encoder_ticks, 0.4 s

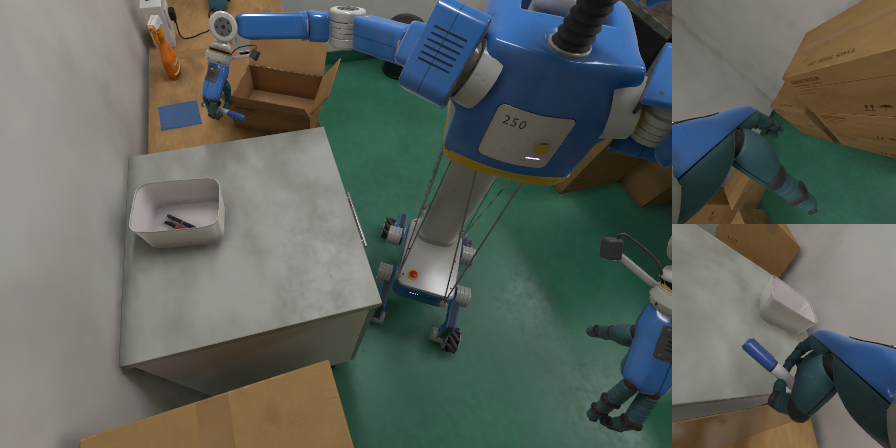R joints -52 56 62 74 101 -73 -56, 129 -767 1008, 0 -1 -100, 99 -11 0, 5, tips 18 32 107, 19 60 108, 7 45 65. L joints 75 49 -43 104 58 -98 60, 603 99 1208, 0 0 -100, -100 0 0, 96, tips 15 12 123, 21 -106 124, 4 -106 125. Torso joints 682. Base. Camera 795 -248 1731, -50 -12 -86, -30 95 4
1461,2681,2754,2884,3199,1222,1411,5,18,32,107,19,60,108,7,45,65,2899,2602,1559,3237,2709,930,2728,96,15,12,123,21,-106,124,4,-106,125,682,0,0,2048

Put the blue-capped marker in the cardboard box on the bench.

1448,2597,2872,2867,3209,961,1130,1,18,34,106,19,56,106,7,45,65,2899,2601,1558,3236,2708,931,2728,96,15,12,123,21,-106,124,4,-106,125,682,0,0,2048
